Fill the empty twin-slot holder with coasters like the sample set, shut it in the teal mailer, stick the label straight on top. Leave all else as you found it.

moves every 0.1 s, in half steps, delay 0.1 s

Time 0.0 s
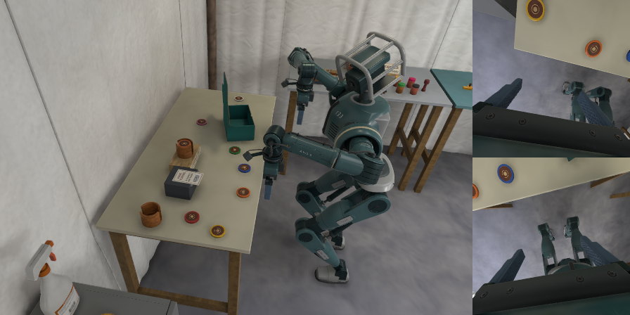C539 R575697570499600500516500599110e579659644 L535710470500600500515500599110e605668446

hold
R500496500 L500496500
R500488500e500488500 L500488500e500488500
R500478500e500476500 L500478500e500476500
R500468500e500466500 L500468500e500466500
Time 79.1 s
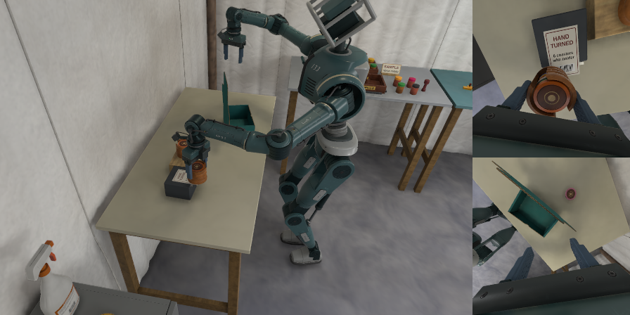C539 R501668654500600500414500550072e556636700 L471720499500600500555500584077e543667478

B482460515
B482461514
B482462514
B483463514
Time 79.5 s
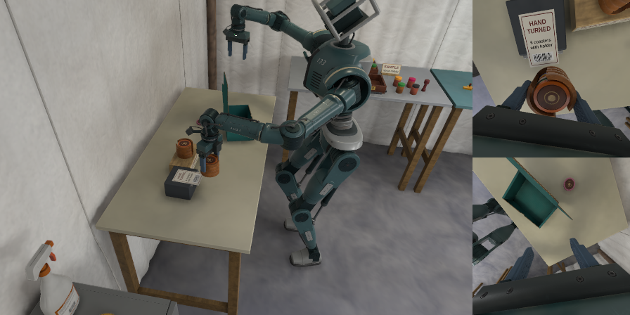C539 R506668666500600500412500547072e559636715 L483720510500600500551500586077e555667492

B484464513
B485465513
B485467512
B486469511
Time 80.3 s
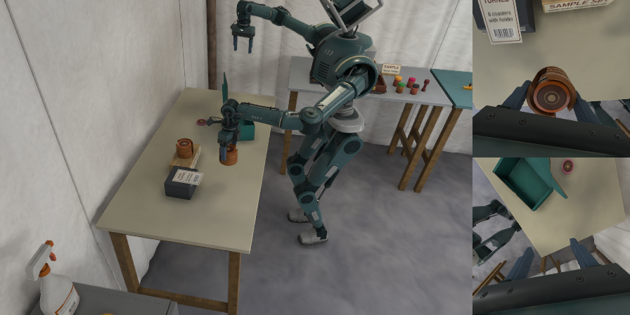C539 R512668686500600500409500540072e562636737 L500720528500600500545500589077e573667515

B491481507
B492483506
B493486506
B495489505
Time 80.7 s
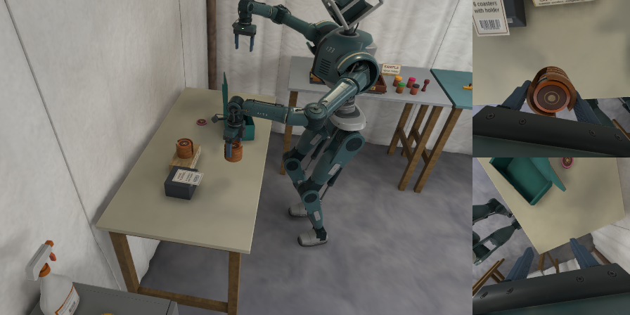C539 R514668691500600500408500539072e563636744 L505720533500600499543501590077e579667522

B496492503
B498495501
hold
hold
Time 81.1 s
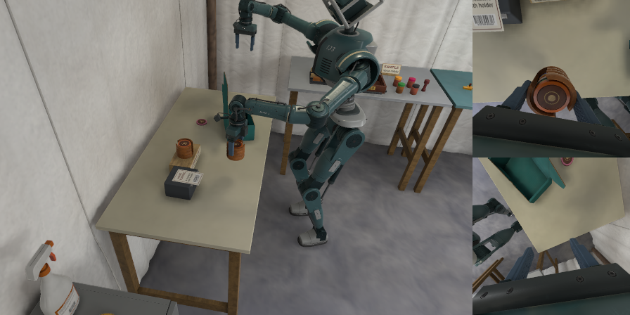C539 R515668693500600500408500538072e563636746 L506720535500600499543501590077e580667524

hold
hold
hold
L504498515500498500500
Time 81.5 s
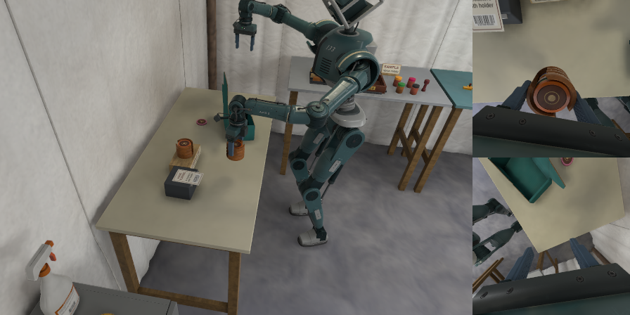C539 R514668693500600500408500538072e563636746 L506720535500600499543500590077e580667524

L510498533500494500500
L519498563500490500500
L524498585502486500500
L528498598502484500500
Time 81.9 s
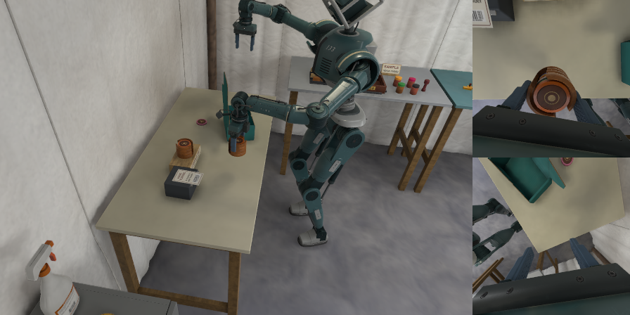C539 R514668693500600500408500538072e563636746 L509720547500600499536501593077e580669524

L530498602502482500500
L530498604502482500500
L530498604502482500500e479510526
L526498606502482500500
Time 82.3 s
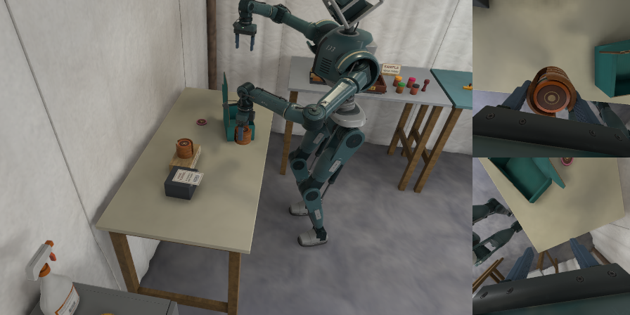C539 R514668693500600500408500538072e563636746 L515720569500600500524500597077e578672528

L519498607502482500500
L513498606500482498500
L505498607500482498500
L497498606502482500500
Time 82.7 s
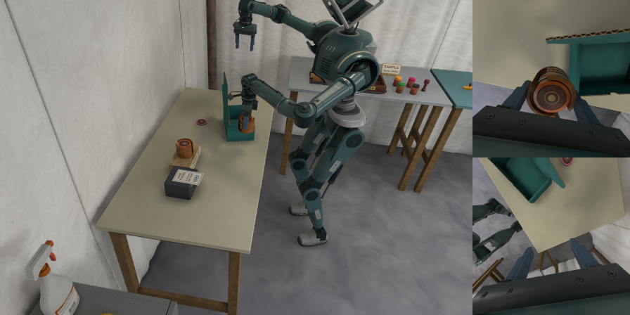C539 R514668693500600500408500538072e563636746 L518720591501600499511501599077e570675540

L491498606502482500500
L485496605502482500500e462496582
L479496604502482500500e463490588
L474498602500482502500
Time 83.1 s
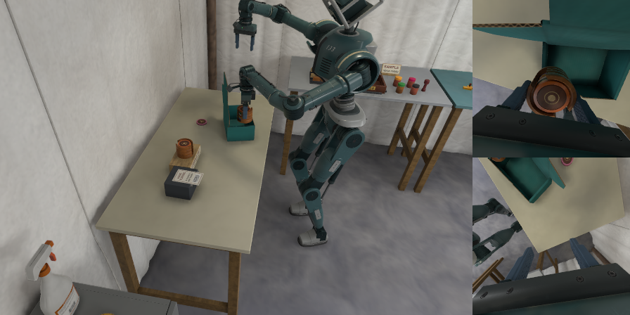C539 R514668693500600500408500538072e563636746 L515720614501600500497500600077e562675558

L471498593500484502500
L476498570502488502500
L485498544502492500500
L492498519
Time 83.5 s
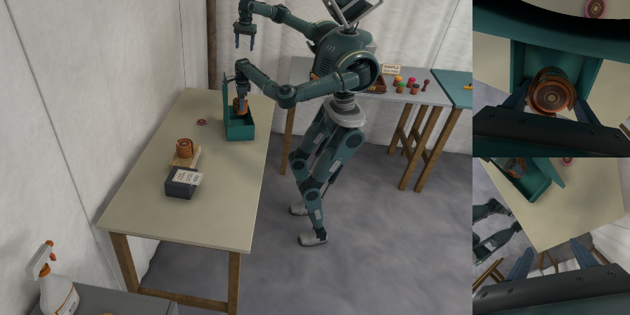C539 R514668693500600500408500538072e563636746 L510720630500600500487500599077e558673573

hold
L500498500
hold
L500500498
L497510496500498500500
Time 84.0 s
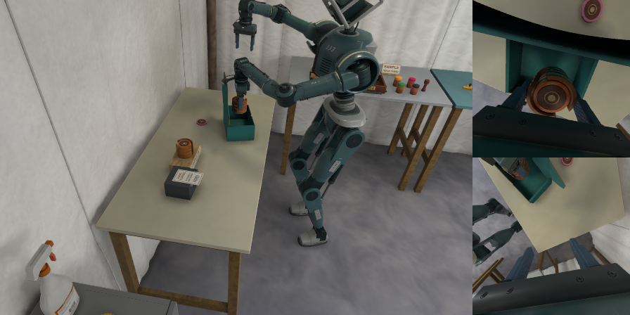C539 R514668693500600500408500538072e563636746 L509720630500600500487500599077e558673574

L493522491500496500500
L493546491
L495568493500498502500
L496582498
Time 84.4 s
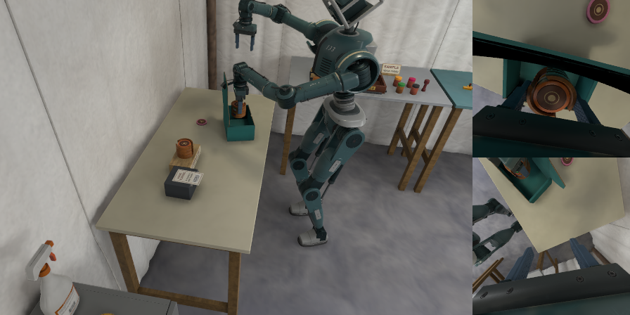C539 R514668693500600500408500538072e563636746 L508730628500600500485500599077e559677574

L498584500
L500572500500500500500
L500556500
L500536500
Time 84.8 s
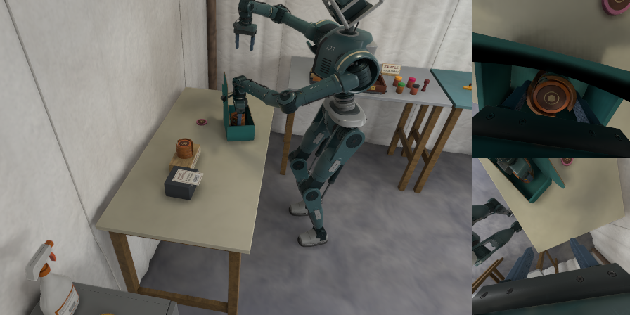C539 R514668693500600500408500538072e563636746 L508745628500600500485500599077e562683577

L500520500500500500517
L500510500e498496502
hold
L500502500
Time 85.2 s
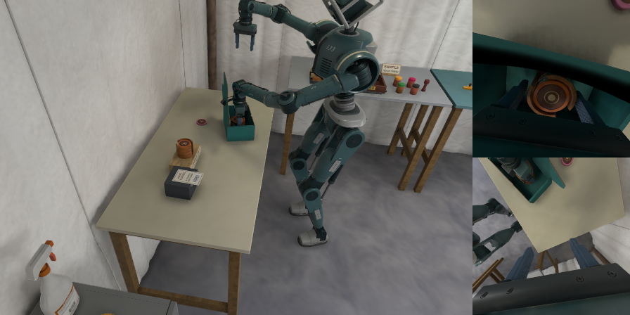C539 R515668693500600500408500538072e563636746 L508748628500600500485500599094e562683578

hold
L500500500
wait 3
R493512493498496500464 L500484500
R482526484494490501500 L500464500
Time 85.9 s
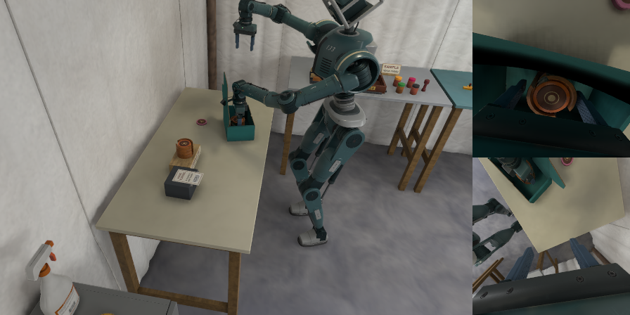C539 R514668692500600499407500537069e563636746 L508747628500600500485500599094e562683578

R467546470488482503500 L500436498
R454564460483474504500 L503420494500504502460
R447574453481470504500 L514428467503516508460
R445578451479468506500 L528450437506532517460
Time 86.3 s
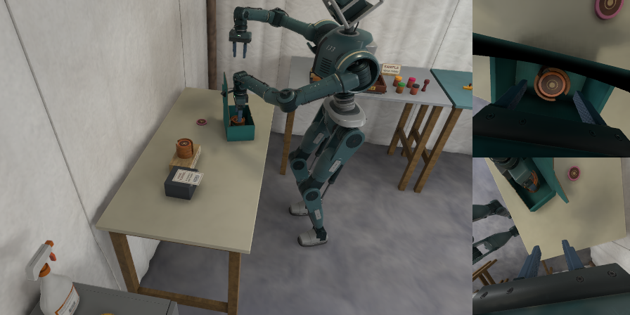C539 R505681685499599488402502520036e559642742 L509732626497600501490499599082e561679570

R444576449479468506500 L538466416507540523460
R441574451479470504500 L543472412507544525462e549498363
R439568456480470502500 L545476413507546525500
R438562460480472502500e468532446 L543476412507546525500
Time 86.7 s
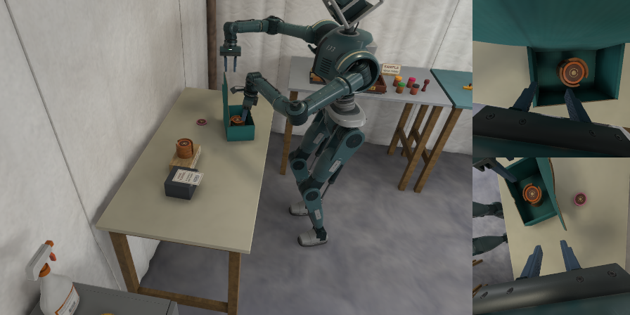C539 R493697674502596473400501497036e552651733 L517726608480597510521495598054e571679542

R451544468486478502500e475520453 L539476414507546525500
R466528480492486503500 L534474415509546525500
R483512490496494502500 L524474420509546523500
L513474425510544521500
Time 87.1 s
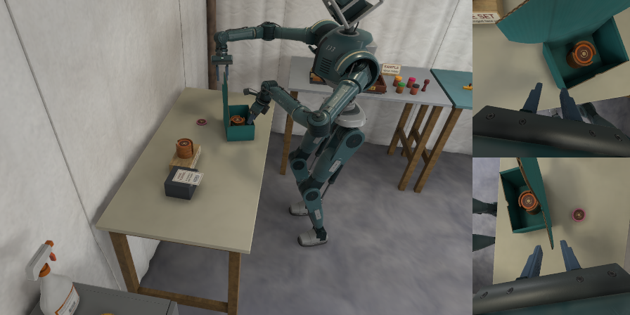C539 R485704669505594467401500485036e548655725 L524720590468591525553496584035e589675519

L501478440510536517500
L493484457508528513500
R500500502 L490486467507524511500
L488486468507522511500
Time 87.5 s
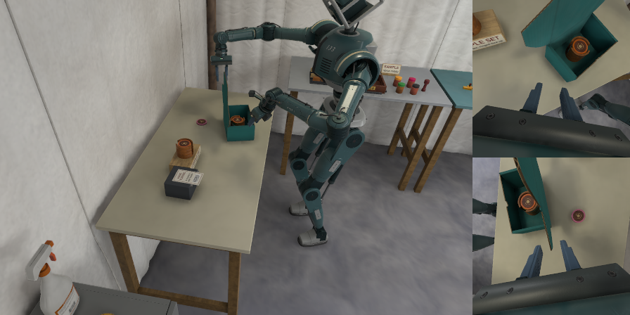C539 R485704669505594466401500486036e548655725 L524716580466585539572497570035e601671511

L482486468507522509500
L474486469509524509500
L469484472509524509500
L469486474509522507500
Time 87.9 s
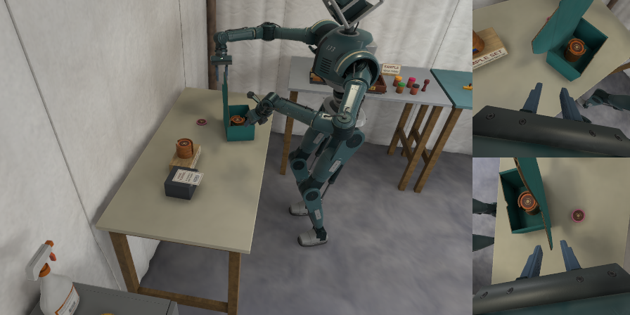C539 R485704669505594466401500486036e548655726 L519712573467580550583498556035e602670510

L468490484509522507500
L464494494509524507500
L462494499509524505500
L459496503511524505500
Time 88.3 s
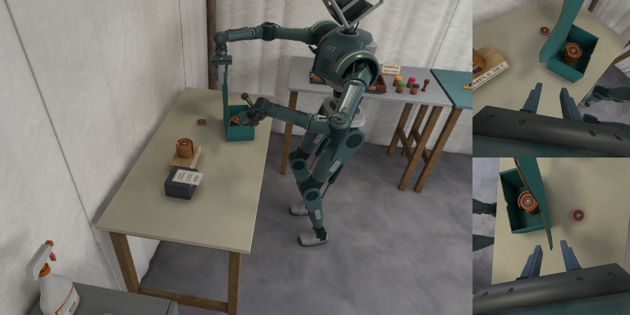C539 R485704669505594467401500486036e548655726 L512710571473574562591499541035e597672513

L449502520515530506500
L441506537517536506500
L451508540515530506500
L468506528511520505500
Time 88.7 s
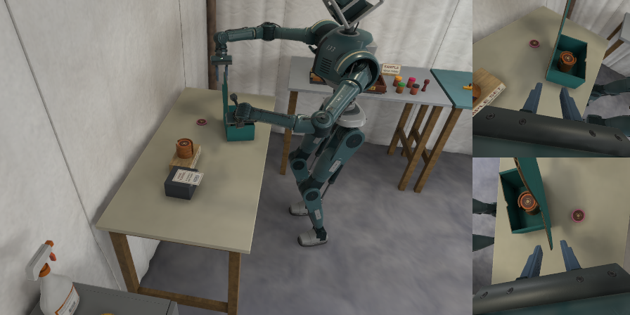C539 R485704670505594467401500486036e548655726 L501711577486565575598499519035e582677526

L486504512
hold
L500502500500500500500
L500502498
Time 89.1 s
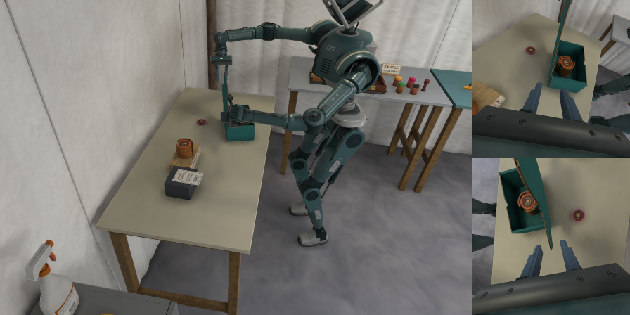C539 R485704669505594466401500486036e548655726 L499711579488562577599500515035e580677529

hold
hold
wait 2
R498498498 L498500498
hold
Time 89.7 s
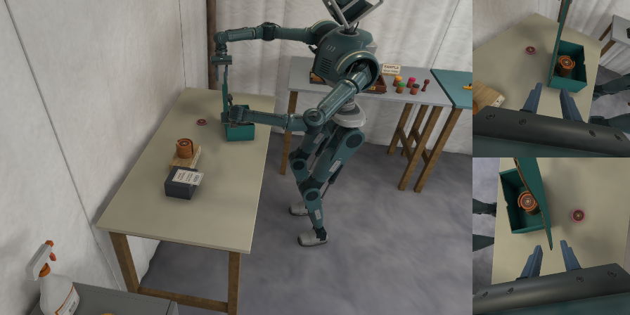C539 R485704669505594466401500486036e548655725 L499712579488562577599500515035e580677529

hold
hold
R502508500 L499502506
R504516498 L496504514498500500500
R506526497498502500500 L495510522
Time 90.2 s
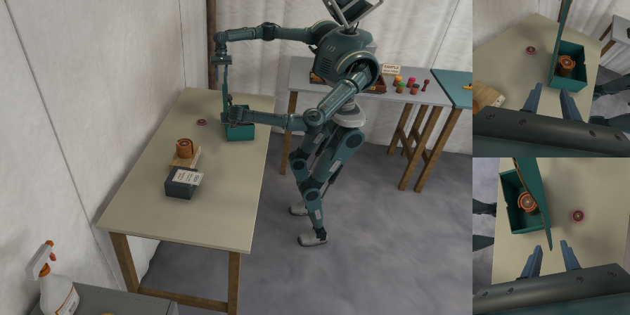C539 R485704669505594467401500486036e548655725 L499712579488562577599500515035e579677529

R507532495498502500482 L495512528498502502482
R505536493 L495516528
R501534488 L495516526500500500500
R501528490 L495514522e495502507
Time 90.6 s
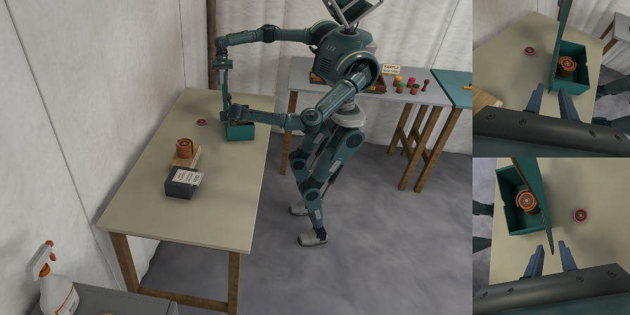C539 R486711668505594466401500487020e549659725 L497715585489564576599501514020e577679532

R501520494 L498510516e496498503
R500510498 L499504506
hold
hold
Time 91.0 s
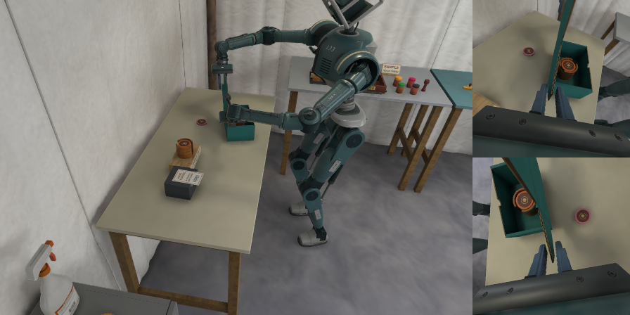C539 R487715666505594466401500486018e548660725 L497716587489563577599500514017e577679533

R500500500500500500482 L500500500500500500482
hold
hold
hold
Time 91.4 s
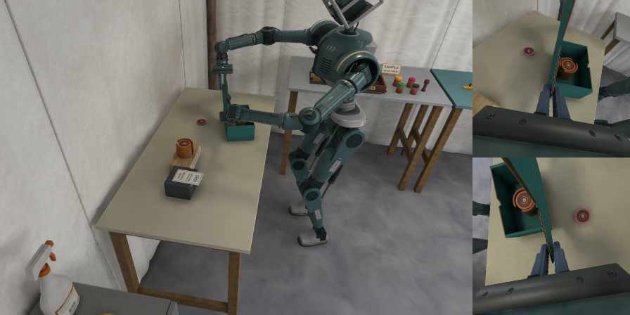C539 R487715666505594466401500486003e548660725 L497716587489563577599500514003e577679533

hold
hold
hold
hold
R504500500500506498500 L502500500500494502500
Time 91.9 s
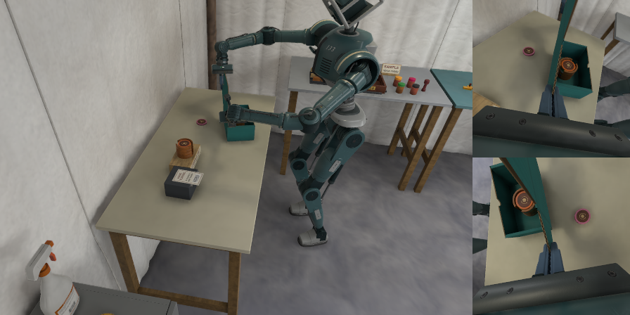C539 R487715666504594466401499486002e548660725 L497716587489563577599500515002e577679533

R506500499500514498500 L506500503500488502500
R512500499500524498500 L512500503500478502500
R516500498500530498500 L515500506500470502500
R521500496500534498500e517494530 L519500508502466502500
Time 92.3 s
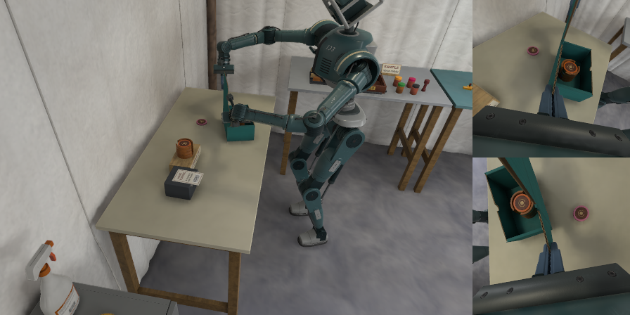C539 R488715667498594465400499502002e551660730 L499717588477564574595500530002e583680527

R521500496500536498500e515488528 L519500510502464502500
R521500494500538498500 L519498512502464502500
R519500494500538498500 L519498512502464502500
R519500492500538498500 L518498514502464502500
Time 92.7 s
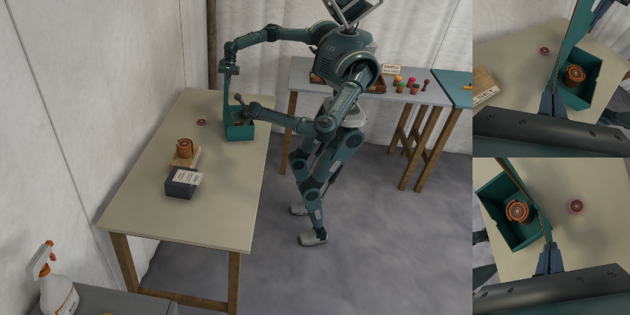C539 R492715666488593467404498529002e554659736 L503717589457564564583501555002e592680519

R519502492500536498500 L518498516502466502500
R519502490500536500500 L518498518502466504500
R519502490500538500500 L516498520503466504500e512510497
R520504488498538500500 L514500520503466504500e509522507
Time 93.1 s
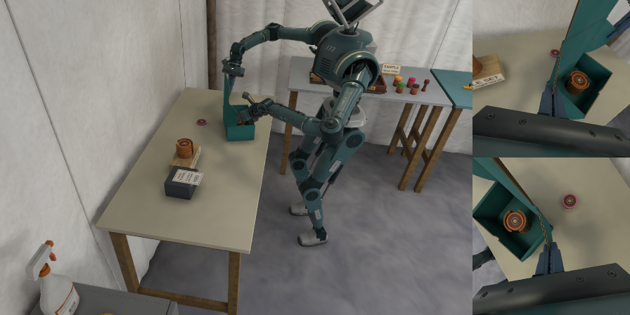C539 R496715664478593471416497555002e557658739 L507717592440563550565502576002e597680517

R518504488498536500500 L512498522503466506500e508538517
R518504486498536502500 L510498521503464506500e507550527
R518504486498536502500 L510498521503464506500e504554533
R516506486498534502500 L508498519505466509500e501554538
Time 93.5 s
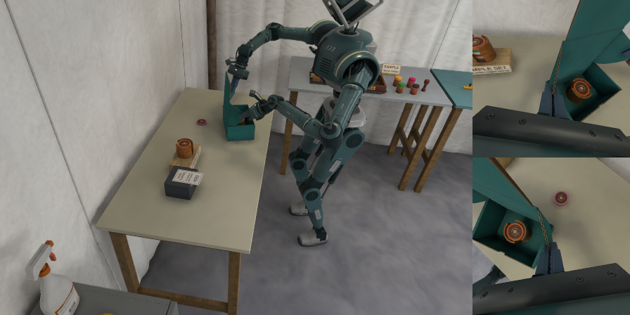C539 R500715662467592476435496576002e557658739 L510718596427561531542504591002e598689522

R516508484498534502500 L506500519505464509500e499554544
R514508484496536502500 L504500521505464509500
R514508484496536503500 L504500521505464509500
R514508484496534503500 L502500518507466511500
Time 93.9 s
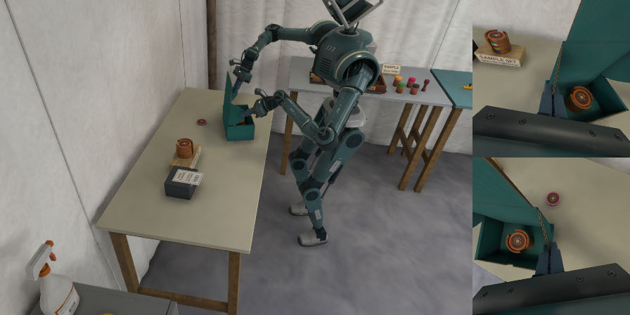C539 R502716659458589484458497591002e556660737 L512719600418556511516504599002e597701533

R514510484496534503500 L502502518507464511500
R514512484495534505500 L502504518507464511500
R514514486493532507500 L504506519508466515500
R516520488492528515500e496520485 L506510515508472521500e511528544
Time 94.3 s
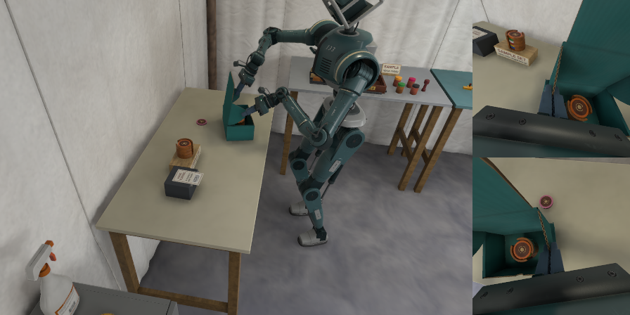C539 R505717655449586491482499598002e553664733 L512720604413549490489502599002e597710547

R519526492493522523500 L511514511505480529500
R520530498492512529500 L513518508502490534500
R518534502494504532500 L514522504500496536500
R515532506496498532500 L512522501498502536500
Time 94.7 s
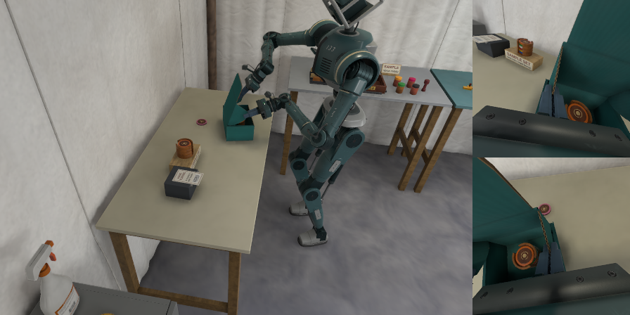C539 R508721654430571492492503600002e555671733 L515724606406527481480499598002e602715551

R513532506498496530500 L510522499496504534500
R511526505499496522500 L508516499495506526500
R507518505501496512500e508512503 L506510501498504516500
R504512502502498504500e500500502 L502504500501502508500
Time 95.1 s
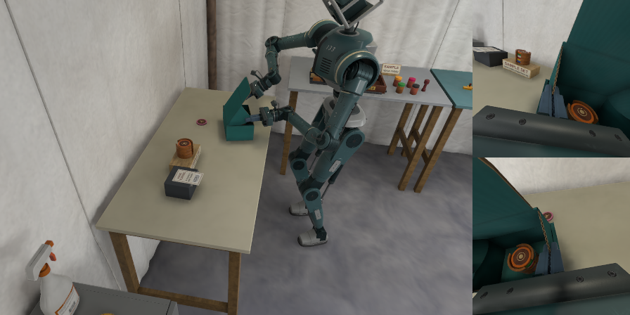C539 R510725655418557490489502599002e559676734 L517728606402509483483500599002e606716550

hold
hold
R502506502
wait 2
R502506502500500498530
hold
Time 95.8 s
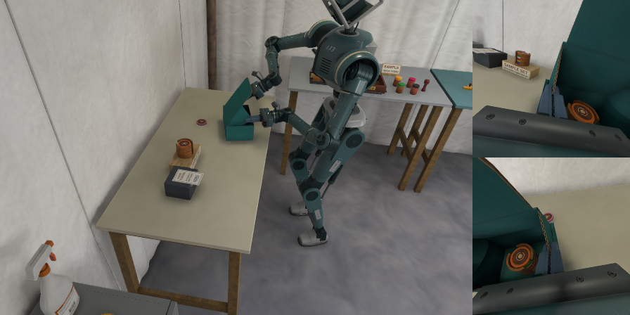C539 R511725655418556490489501599002e559676734 L517729606402508483483500599002e606716550

hold
hold
hold
hold
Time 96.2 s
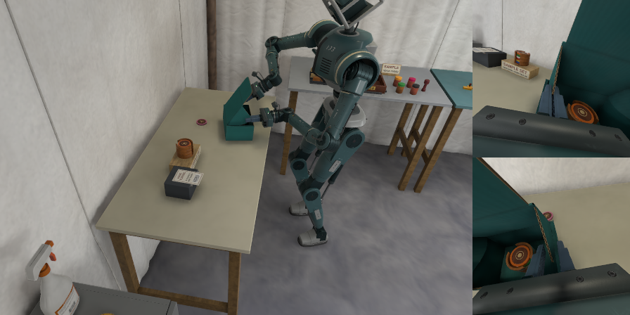C539 R511726655418557490489501599032e559676734 L517728606402508484484499599002e606716550

R506496501502498498500
R518488502504496498500
R535474508508488497500
R552458518513480493500
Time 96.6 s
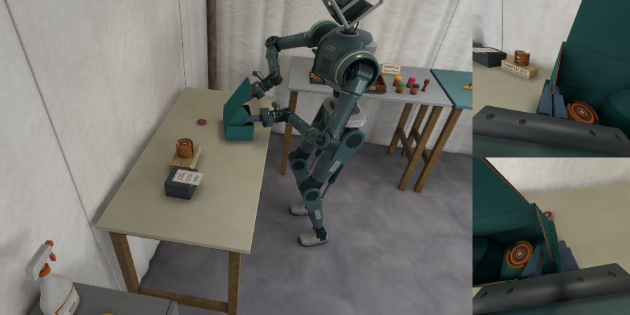C539 R513725656419558489486499599032e559675736 L516728606402508484484499599002e606716550

R547452532519472490540 L502500500
R523456545526464487540
R500462550530458485540
R490464549530458485540e542426553
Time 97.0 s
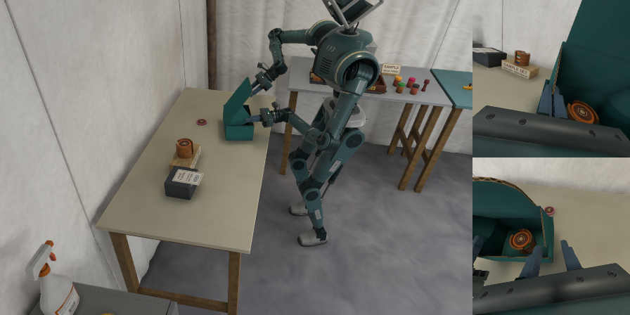C539 R521715663428566482464486592047e566662749 L517728606402508484484499599002e606716550

R487466539526464487533e532438536
R485472524519472490500e520458520
R486480514515476492500e512472514
R484484512515478494500e505474507
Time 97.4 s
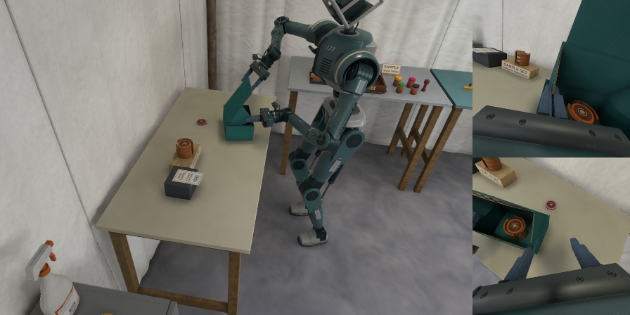C539 R518709671439576477441475577083e572652755 L517728606402508484484499599002e606716550

R478478512519476492500e496474500
R467468506524468489500e485468488 Le498498500
R454462495528460487500
R448460484530458485500
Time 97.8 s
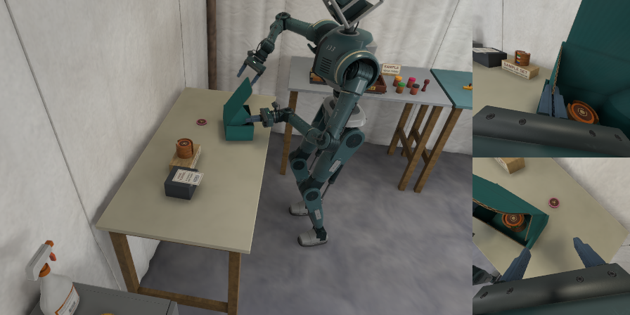C539 R512703672449583478425470558085e569645752 L517728606402508484483499599002e606716550

R447460471530458485500
R453462458528458485500
R465466443528458485500
R477472427530458487500
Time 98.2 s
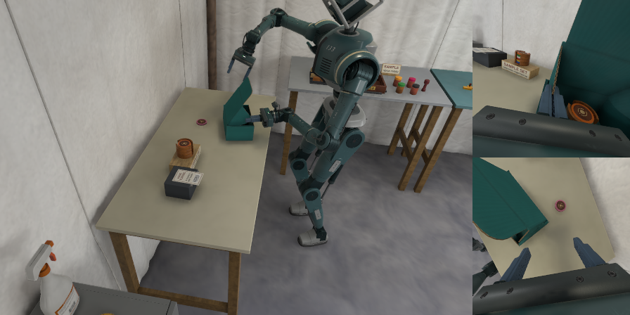C539 R502694665466592483408470525085e556638738 L517728606402508484484499599002e606716550

R492480414527462489500e444470395
R505486408524466489500e454474394
R512492421519474492500e467480407
R509496445513482495500
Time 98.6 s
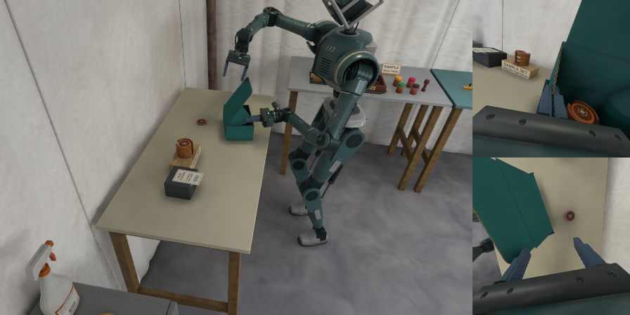C539 R501691647478597494403477494085e546632716 L517728606402508484484499599002e606716550

R506498468506490497500
R503500488502496498500
hold
hold
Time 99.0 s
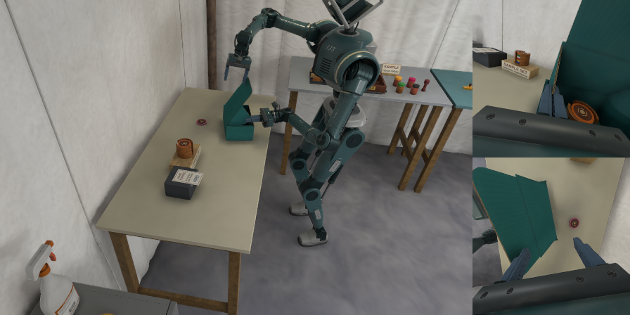C539 R502690641480598497403480487085e544632711 L517728606402508484484499599002e606716550

hold
R514508500500502498500
R528516499500502496500
R540526501501502492500
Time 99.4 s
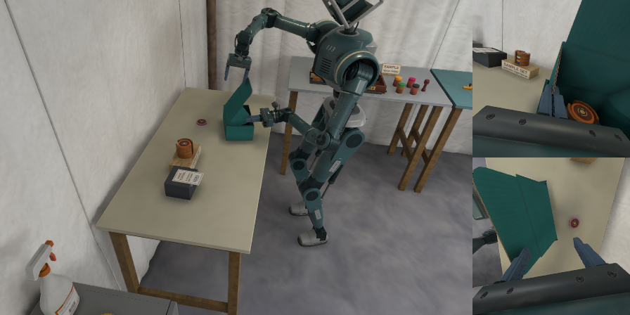C539 R504691641481598497403480488085e545632712 L517728606402508484484499599002e606716550

R544536501502502486500
R538548501502502482500
R528558499502502480500
R514564500502500480500
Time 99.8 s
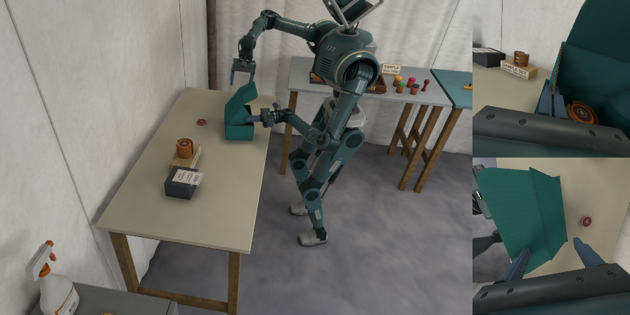C539 R511699641489599499401489489084e544637712 L517728606401506485485498599002e606716549

R506564499502500480500 L496500498497498496500
R496560500502500480500e491534475
R488554499500500482500e493528475
R486542498499500494500e496520485
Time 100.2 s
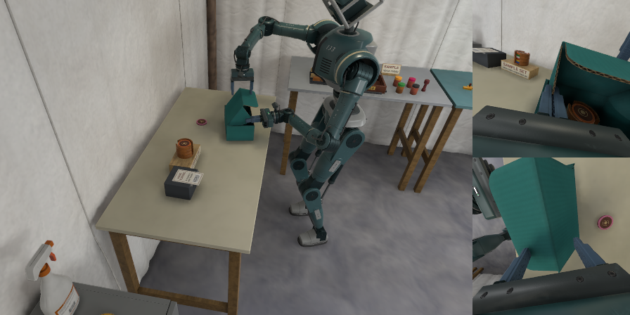C539 R511711641504600500401504489085e542644707 L517729606402508484484500599002e606716549

R488532499499500506500e500514500
R492520499500500514500 L500498500
R494512499498500516478
R496506500499500512500
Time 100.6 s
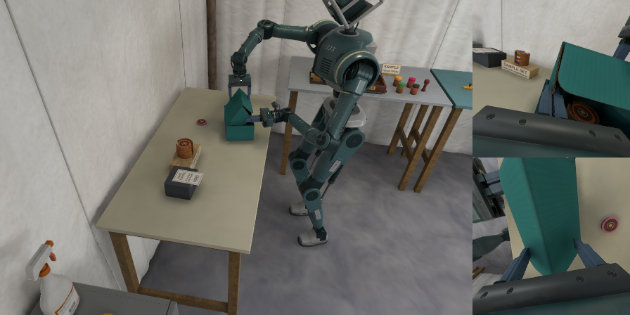C539 R509716641501600500401501489084e542645707 L517729606402508484484500599002e606716550

R496504500499500508500
hold
L502498500502502502522
hold
